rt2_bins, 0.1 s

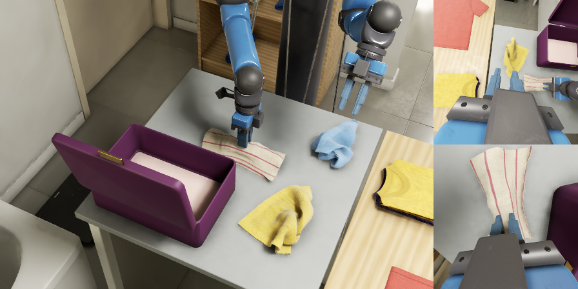R 470 69 58, 4 0 -100, 100 6 4, 16. L 463 338 309, 64 0 -77, -1 -100 0, 24. Base. Camera 1448 541 1225, -58 -34 -74, -50 87 0

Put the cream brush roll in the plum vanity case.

0 128 128 128 128 128 128 220 128 128 128 128 128 128 190 128 128 128
